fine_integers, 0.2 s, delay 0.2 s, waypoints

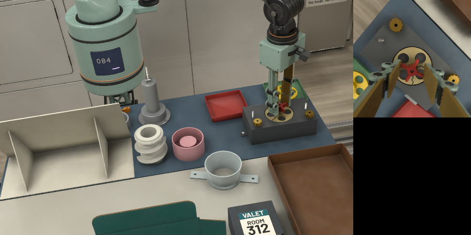R 677 562 107, 0 0 -100, 58 -82 0, 49. Camera 1817 169 1037, -78 4 -63, 13 99 -10
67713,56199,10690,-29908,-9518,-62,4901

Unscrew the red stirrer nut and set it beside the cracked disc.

67632,56150,10709,-25127,-18804,-48,3951
